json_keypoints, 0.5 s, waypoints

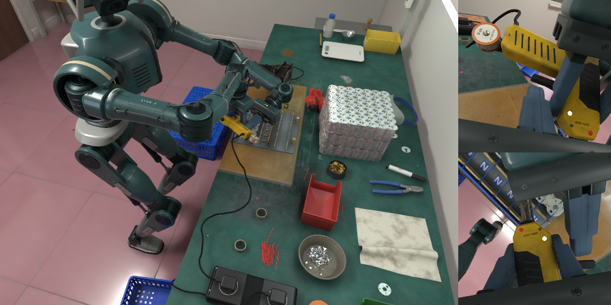R 420 41 104, 4 3 -100, 83 -56 1, 46. L 464 7 105, -54 -80 -25, -83 56 0, 0. Base. Camera 550 -822 868, -12 67 -73, 98 19 1
{"right": {"points": [415.5, 36.5, 224.2, 392.6, 58.9, 104.0, 447.2, 22.2, 104.8]}, "left": {"points": [529.2, 103.4, 135.5, 455.9, 12.8, 105.2, 472.5, 1.6, 105.1]}, "base": [0.0, 0.0, 0.000]}

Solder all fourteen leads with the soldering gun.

{"right": {"points": [415.3, 36.0, 217.4, 396.5, 55.0, 97.0, 443.5, 23.6, 98.0]}, "left": {"points": [529.3, 101.9, 127.5, 454.4, 12.4, 97.1, 474.2, -0.9, 97.1]}}
